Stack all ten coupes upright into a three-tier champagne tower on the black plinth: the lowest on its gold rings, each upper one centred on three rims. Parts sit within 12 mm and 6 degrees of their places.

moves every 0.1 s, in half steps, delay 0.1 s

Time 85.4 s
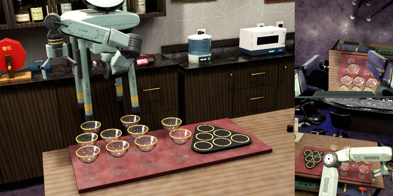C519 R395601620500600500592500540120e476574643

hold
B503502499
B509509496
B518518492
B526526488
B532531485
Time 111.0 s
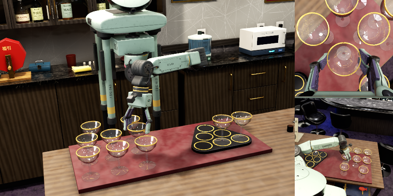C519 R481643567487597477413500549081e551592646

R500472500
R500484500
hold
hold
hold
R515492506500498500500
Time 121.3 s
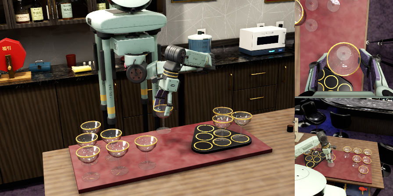C519 R514636595475596493472500596082e568608675

R598500495501526498500e501464531
R594498496499524497500e499466526
R589502496498522499500e500484515
R578506497500516500500e498480510
R565508496501512498500e497478507
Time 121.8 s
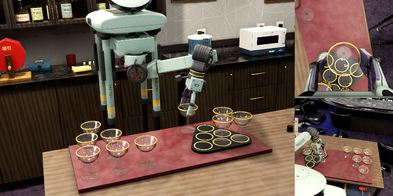C519 R539637594473596499495500600082e568602681

R554512496e498490504
R547518497e502508501
R534524498e504516502
R519526497e503514503
R510524498
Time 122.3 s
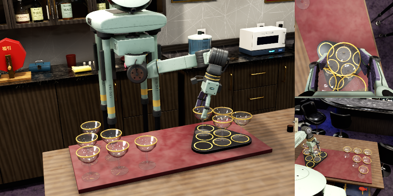C519 R552641593474597500499500600082e568603681

R504518500500500500519
R503508499
R500502500
hold
hold
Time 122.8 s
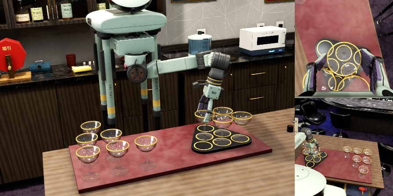C519 R553645593474597500499500600098e568604681

hold
hold
hold
R499478497
R492458492
R464456473
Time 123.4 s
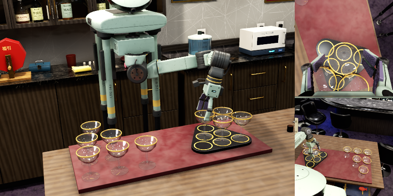C519 R552640592474597500499500600101e568602680

R437464450
R423478437
R415488434
R414494431
R416498432
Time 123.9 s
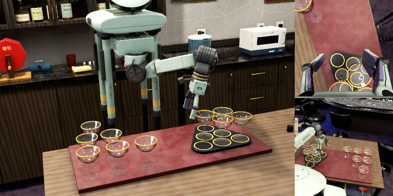C519 R532634576474597500499499600101e562598662

R414502431
R415504434
R416504432
R414502431
R417502435
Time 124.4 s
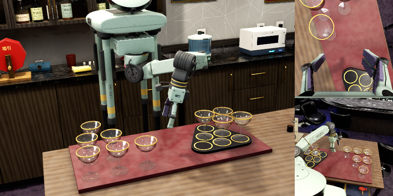C519 R508635557474597501499499600101e549596641

R421504436
R427504442
R442502453
R458502466
R471502476
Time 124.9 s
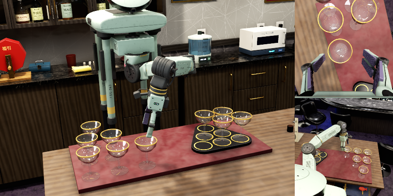C519 R490636543474597501499499600101e534596626

R488502488
hold
hold
hold
R502516501
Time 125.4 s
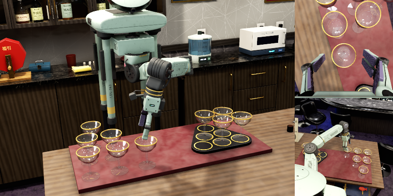C519 R489636541474597500499500600101e533597625

R502532501
R500544500
R500546500
R500538500
R500526500
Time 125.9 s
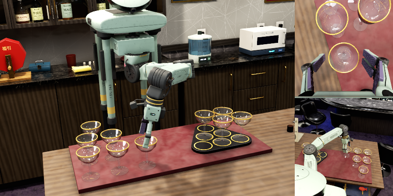C519 R489646541474597500499500600101e535602625

R500512500
hold
R500500500500500500477
hold
hold
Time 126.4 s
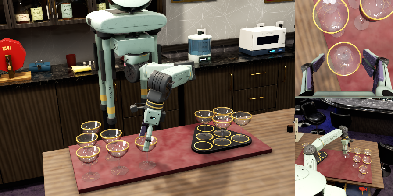C519 R489648541474597500499500600098e535603625

hold
hold
hold
R500498500
R500490500
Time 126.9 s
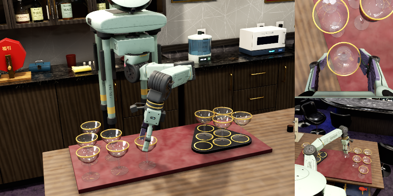C519 R489648541474597500499500600081e535603625

R500480500500500500496
R500468500
R500460500
R500462500
R500470500
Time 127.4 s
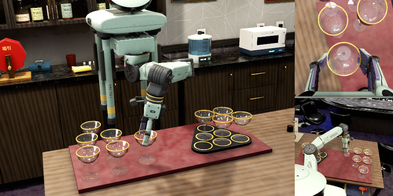C519 R489641541474597500499500600081e534600625

R500484500
hold
hold
R515498506500496500500
R533496515500488500500
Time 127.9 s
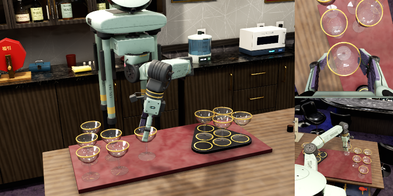C519 R489638541474597500498500600081e533598625

R554494526500478500500e545490542
R569494533500470500500e554486555
R572494534500466500500
R569496533500464500500
R567496532500464500500
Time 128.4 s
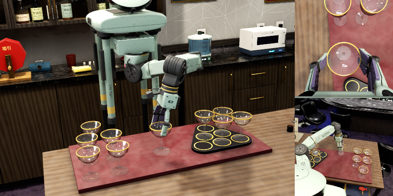C519 R507637550476597492470500595081e548595640

R565496531502464501500
R563496530502464501500
R565496531500462500500
R567496532500462500500
R569498533500464500500
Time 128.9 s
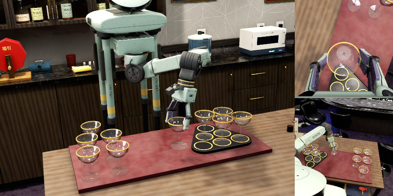C519 R525636559480597484438500579081e557593655

R567500532500468500500
R563502530500472500500
R552504525502478501500
R544508524503484499500
R540512522501490498500
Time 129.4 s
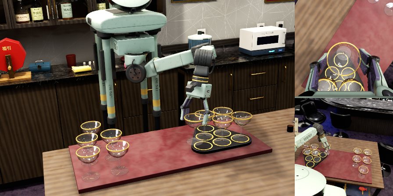C519 R541637566484597480421500562081e562592667

R540516522
R529524517
R517530510
R508524506500500500500
R505518504500500500520
